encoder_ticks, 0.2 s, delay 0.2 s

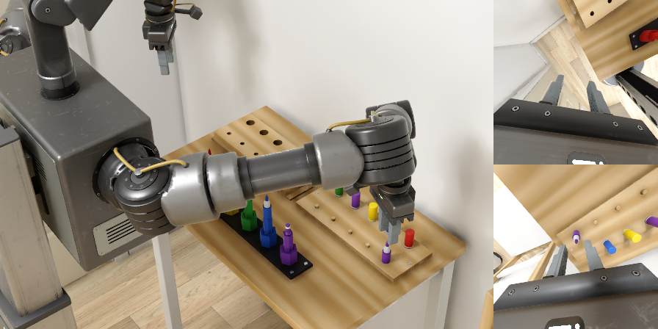R joints 105 37 -127 91 -62 12 -17, 558 -341 100, -1 0 -100, 32 95 0, 33. L joints 124 48 -120 121 -75 16 117, 451 335 231, 1 0 -100, -68 -73 0, 45. Torso joints 717. Base. Camera -373 -1194 1316, 44 64 -64, 80 -59 -5
3240,2464,608,3086,1339,2179,1849,33,3454,2595,686,3428,1193,2235,3376,45,717,0,0,2048

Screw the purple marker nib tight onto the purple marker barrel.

3231,2463,606,3081,1348,2170,1836,33,3454,2594,686,3426,1192,2235,3375,45,717,0,0,2048
